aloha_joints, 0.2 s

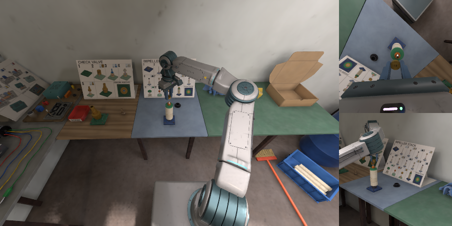R joints 26 70 92 84 110 -94 -166, 606 161 1013, 1 0 -100, -71 71 0, 25. Torso joints 515. Camera 3 151 1525, 67 1 -74, 1 -100 0
[0.450, 1.214, 1.607, 1.468, 1.918, -1.638, -2.890, 0.23, 0.515]

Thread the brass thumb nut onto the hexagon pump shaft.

[0.462, 1.215, 1.614, 1.495, 1.918, -1.635, -2.918, 0.00, 0.515]
